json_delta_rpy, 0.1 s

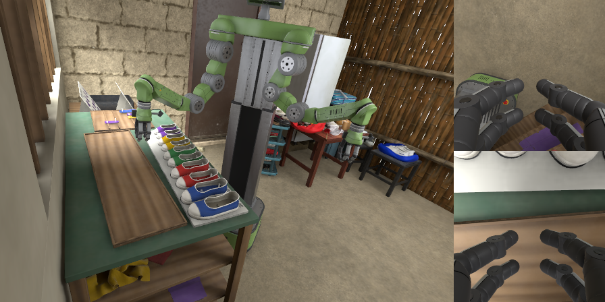R 509 -376 887, 6 -5 -100, 64 77 0, 22, tips 19 -19 146, 18 19 146, -18 19 147, -18 -20 147. L 200 564 930, 0 0 -100, 96 27 0, 12, tips 18 15 147, 18 -14 147, -18 -14 147, -18 14 147. Base. Camera 1420 351 1420, -85 -27 -44, -36 92 13

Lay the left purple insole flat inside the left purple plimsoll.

{"right": {"position": {"x": -3.4, "y": -25.6, "z": -0.7}, "rotation": {"roll": -0.2, "pitch": -0.2, "yaw": -0.5}}}
